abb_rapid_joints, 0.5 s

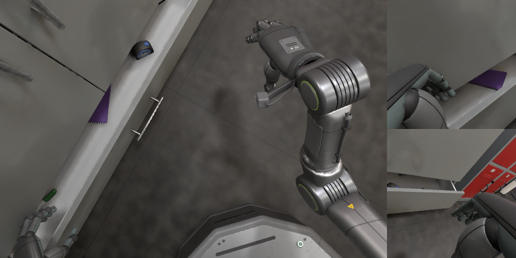R joints 40 -3 106 -7 -107 9, 694 -134 346, 0 0 -100, 100 0 0, 114, tips 18 -13 147, 25 124 148, 5 125 149, -15 125 145, -33 123 122. L joints -19 52 133 18 -59 70, 450 466 233, 31 -23 -92, -85 -50 -16, 64, tips 18 -15 148, 25 -97 149, 5 -97 149, -15 -97 145, -33 -99 130. Torso joints 222. Camera 552 82 948, 6 -3 -100, -27 -96 2
T_ROB_R: MoveAbsJ [40.3,-3.2,105.7,-7.1,-107.5,9.1], vmax, fine, tool0;
T_ROB_R: g_MoveTo 114.2;
T_ROB_R: Set_thumb [17.8,-12.7,147.0];
T_ROB_R: Set_index [25.1,124.1,148.4];
T_ROB_R: Set_middle [4.7,124.6,149.1];
T_ROB_R: Set_ring [-14.9,125.1,144.7];
T_ROB_R: Set_little [-33.4,122.9,122.4];
T_ROB_L: MoveAbsJ [-19.2,52.3,132.9,18.2,-59.4,70.2], vmax, fine, tool0;
T_ROB_L: g_MoveTo 63.8;
T_ROB_L: Set_thumb [18.0,-15.1,147.9];
T_ROB_L: Set_index [25.0,-96.6,149.3];
T_ROB_L: Set_middle [4.9,-96.8,148.8];
T_ROB_L: Set_ring [-14.8,-97.1,144.7];
T_ROB_L: Set_little [-32.5,-99.2,129.9];
Set_torso [221.6];

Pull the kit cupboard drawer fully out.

T_ROB_R: MoveAbsJ [40.3,-2.9,105.7,-6.8,-107.5,9.2], vmax, fine, tool0;
T_ROB_L: MoveAbsJ [-17.0,46.0,130.8,14.6,-62.5,79.6], vmax, fine, tool0;
T_ROB_L: g_MoveTo 64.1;
T_ROB_L: Set_thumb [18.1,-14.8,147.9];
T_ROB_L: Set_index [25.1,-96.8,149.3];
T_ROB_L: Set_middle [4.9,-96.9,148.7];
T_ROB_L: Set_ring [-14.8,-97.4,144.7];
T_ROB_L: Set_little [-32.5,-98.6,129.9];
